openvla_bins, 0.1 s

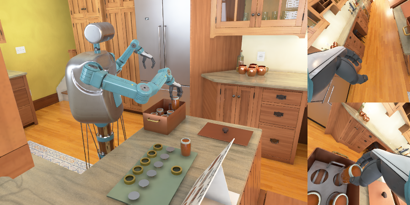R 154 -37 1623, 5 93 36, 81 -25 53, 39, tips 16 18 124, 24 73 125, 6 72 125. L -43 -305 1957, 5 93 36, -99 10 -11, 44, tips 15 -18 124, 24 -76 125, 6 -76 126. Base. Camera 735, -5 -93 -36

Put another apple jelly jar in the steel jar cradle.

129 139 133 128 128 128 65 128 128 128 128 128 128 128 128 128 128 128 128 128 128 128 116 128 128 128 128 128 128 128 128 128 128 128 128
